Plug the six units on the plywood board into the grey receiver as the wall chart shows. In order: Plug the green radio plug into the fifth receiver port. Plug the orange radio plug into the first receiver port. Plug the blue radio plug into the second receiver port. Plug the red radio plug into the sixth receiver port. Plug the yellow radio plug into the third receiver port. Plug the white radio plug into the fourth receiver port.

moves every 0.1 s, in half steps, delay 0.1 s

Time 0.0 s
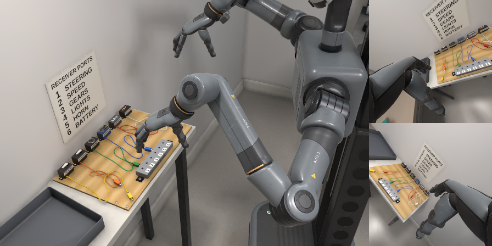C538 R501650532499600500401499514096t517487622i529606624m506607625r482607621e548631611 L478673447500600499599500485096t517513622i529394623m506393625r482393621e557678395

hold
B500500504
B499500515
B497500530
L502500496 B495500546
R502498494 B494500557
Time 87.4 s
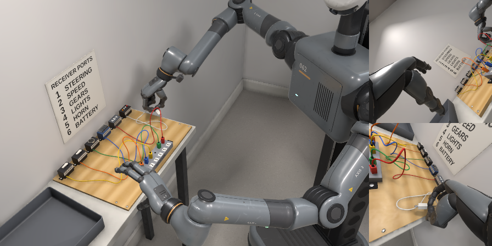C538 R460719549505600493404503473000t517538608i524551609m506544567r487541560e548649617 L458694425425551542525581447096t517513622i529394623m506393625r482393621e582700411

hold
hold
hold
hold
R502484498508500506500
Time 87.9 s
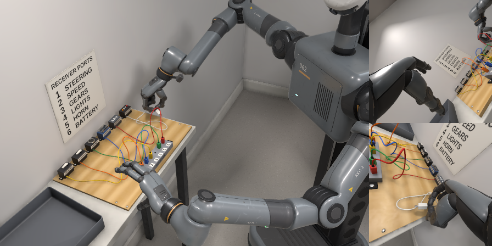C538 R460719549505600493404503473000t517538608i524551609m506544567r487541560e548649617 L458694425425551542525581447096t517513622i529394623m506393625r482393621e582700411

R506464494515500513500
R511446487523502519500
R513436479529502524500
R518426463528500526500t501505498i500496498m500500499
R521426449528500526500r500501499
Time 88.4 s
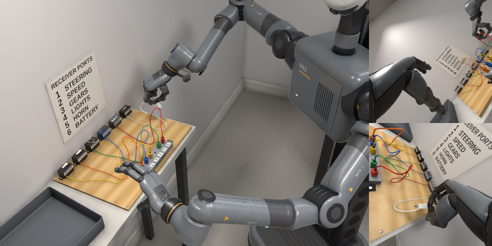C538 R463704544487598514404491474000t517538608i524551609m506544567r487541560e548646616 L458694425425551542525581447096t517513622i529394623m506393625r482393621e582700411

R524434437530502526500t501506497i500495497m500501498r500501498e447560475
R525444425530502526500m500501498e427572451
R523458415528502526500t501507497i500494497m500501498r500501498
R522472409528502526500m500500498
R518488405531502524500
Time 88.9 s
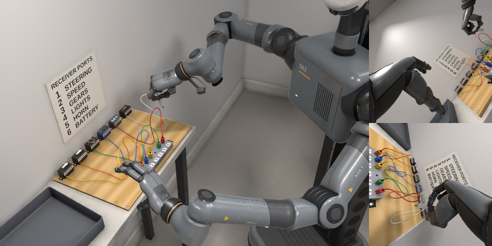C538 R468690524464585540408475471000t518538608i524551609m506545564r486543557e529665601 L458694425425551542525581447096t517513622i529394623m506393625r482393621e582700410

R514500405531502524500r500500499
R510516406530502526500t501506497i500495497
R504532410530500526500e459524389
R491550419528500526500t500503498i500497498m500500501r500500501e472518398
R480560433528502526500m500500502r500499502e483520411
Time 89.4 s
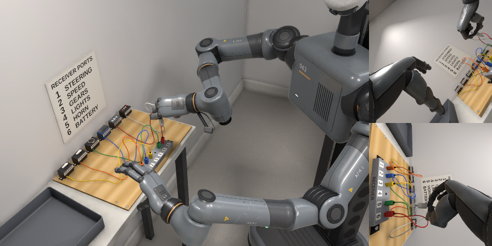C538 R469695500448559562415463463000t518538608i524551609m506545564r486543556e514674570 L458694425425551542525581447096t517513622i529394623m506393625r482393621e582700411

R477560454528500526500t500504498e492520429
R478552475527500524500i500496498e499518450
R483536491519500519500t501505498e500508470
R490520497513500513500t500504498i500497498e501504484
R496510500508500506500m500500501r500500501
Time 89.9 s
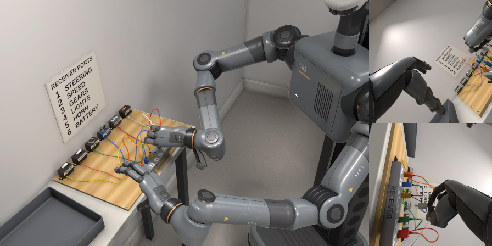C538 R463706493439533572423455455000t517538608i524551609m506545566r487542558e513678557 L458694425425551542525581447096t517513622i529394623m506393625r482393621e582700411

R498506500504500502500
hold
Rm500499501r500500501
hold
hold
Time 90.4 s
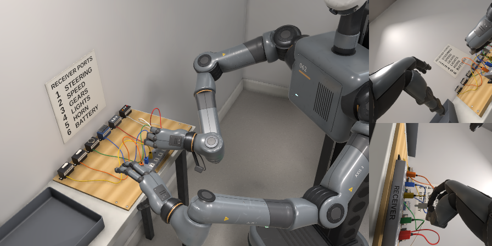C538 R463706493439531573423455455000t517538608i524551609m506544567r487542560e513678556 L458694425425551542525581447096t517513622i529394623m506393625r482393621e582700411

hold
hold
hold
hold
hold
